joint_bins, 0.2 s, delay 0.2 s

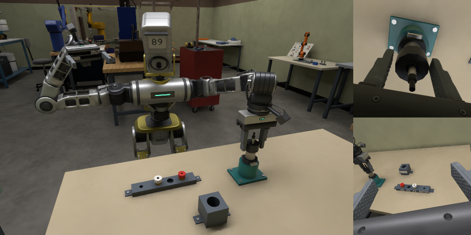R joints 68 80 16 131 -74 86 36, 283 -269 366, 88 41 -22, 42 -91 -3, 110. L joints 110 29 -95 59 -78 103 32, 555 223 125, 0 0 -100, 2 -100 0, 54. Torso joints 238. Base. Camera 1049 -140 484, -89 20 -42, 22 98 0

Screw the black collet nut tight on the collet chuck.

128 129 127 128 128 127 128 255 130 127 124 127 131 127 211 126 128 128 128 128
